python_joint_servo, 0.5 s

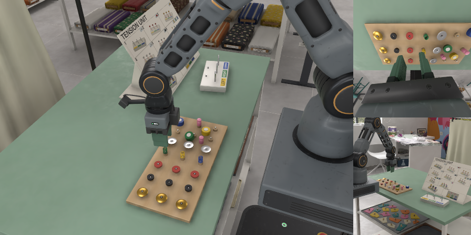R joints -17 29 114 0 38 5, 456 122 131, -1 0 -100, 21 -98 0, 32. Torso joints 496. Base. Camera 153 664 701, 33 -70 -63, -92 -40 -4
arm.servo_j([-0.298, 0.511, 1.983, -0.002, 0.657, 0.084])
arm.gripper.move(0.032)
torso.move(0.496)
base.move(0.000, 0.000, 0.000)

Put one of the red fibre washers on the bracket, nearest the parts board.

arm.servo_j([-0.298, 0.720, 1.895, 0.008, 0.524, 0.075])
